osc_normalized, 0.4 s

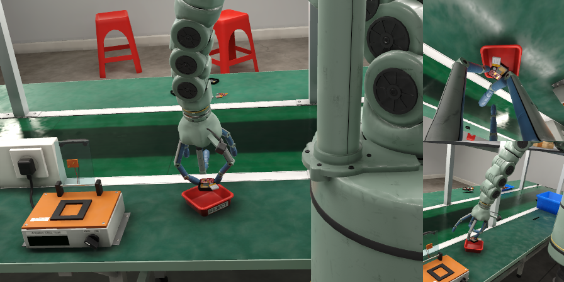R 440 348 61, 27 -1 -96, 32 94 8, 86, tips 0 -23 191, -34 11 139, 15 20 192, -59 81 192, -95 -31 192. Camera -638 201 707, 89 11 -45, 8 -99 -8

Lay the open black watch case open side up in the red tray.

[0.001, -0.008, -0.022, 0.003, 0.006, -0.001, 0.22, 0.000, 0.000, 0.000, 0.000, 0.000, 0.000, 0.000, 0.000, 0.000, 0.000, 0.000, 0.000, 0.000, 0.000, 0.000]
